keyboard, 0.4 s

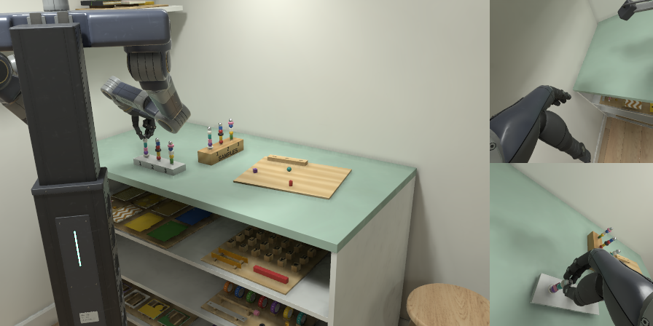R -408 560 1787, -1 100 0, 76 0 65, 8, tips 14 35 124, 24 57 125, 6 58 126, -10 42 56, -22 42 51. L -723 437 1651, 0 100 0, 17 0 -99, 96, tips 15 12 123, 21 -106 124, 4 -106 125, -13 -107 122, -28 -104 102. Base. Camera 683, -1 36 93, 100 2 0

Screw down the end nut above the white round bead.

R> r1 q25 z10 thumb -1 -7 1 index 0 7 1 middle 0 7 1 little 0 -1 2
